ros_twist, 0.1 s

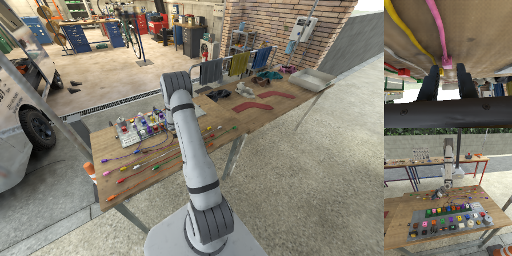R 552 -299 26, -1 -78 -62, 100 -1 -1, 24. Base. Camera -7 105 708, 60 -39 -70, -54 -84 0

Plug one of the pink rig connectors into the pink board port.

twist: {linear: {x: 0.000, y: 0.000, z: 0.000}, angular: {x: 0.00, y: 0.00, z: 0.00}}
gripper: {position: 0.024}
cmd_vel: {linear: {x: 0.000, y: 0.000}, angular: {z: 0.00}}
